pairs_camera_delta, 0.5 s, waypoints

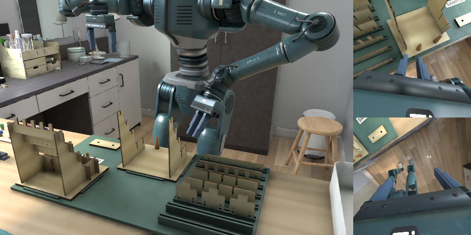R -281 -266 1131, 0 93 37, -79 -22 57, 110. L 54 50 955, -48 88 -4, -52 -24 82, 23. Base. Camera 487, -1 -93 -38

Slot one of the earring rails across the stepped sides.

R: position x=+0 y=+0 z=+0 | L: position x=+49 y=-2 z=-28 rotation rx=+5.1 ry=+30.7 rz=-14.5 grip=-3 | base forward=+0 left=+0 turn_left=+0.0
